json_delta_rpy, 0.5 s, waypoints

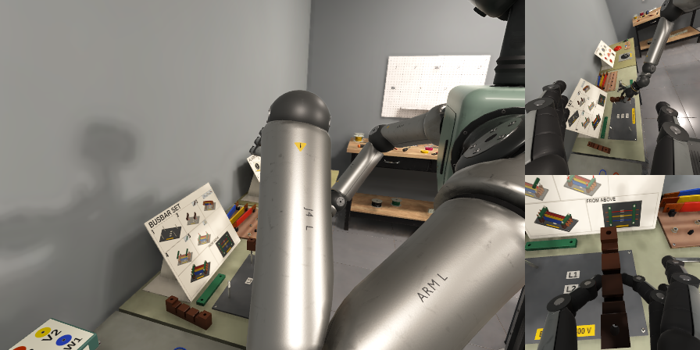R 611 -269 940, 75 8 -66, 11 -99 2, 21, tips 0 -21 144, 23 78 146, 0 18 146, -23 78 145. L 434 47 1381, 37 -85 -37, -88 -21 -42, 126, tips 0 76 145, 23 -74 147, 0 -74 147, -23 -74 147. Base. Camera 196 652 1548, 42 -85 -31, -89 -45 1

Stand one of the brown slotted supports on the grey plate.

{"right": {"position": {"x": 0.1, "y": -0.5, "z": -8.7}, "rotation": {"roll": 0.1, "pitch": -0.2, "yaw": 0.0}, "grip": 0.05, "thumb": {"thumb_x": 0.0, "thumb_y": 29.6, "thumb_z": -15.2}, "index": {"index_x": 0.0, "index_y": -0.1, "index_z": 0.1}, "middle": {"middle_x": 0.0, "middle_y": -43.4, "middle_z": -28.5}, "ring": {"ring_x": 0.0, "ring_y": -0.3, "ring_z": 0.1}}, "left": {"position": {"x": -0.5, "y": 0.5, "z": 0.1}, "rotation": {"roll": 0.0, "pitch": -0.1, "yaw": 0.0}}, "base": {"forward": -0.2, "left": 0.6, "turn_left": 0.0}}
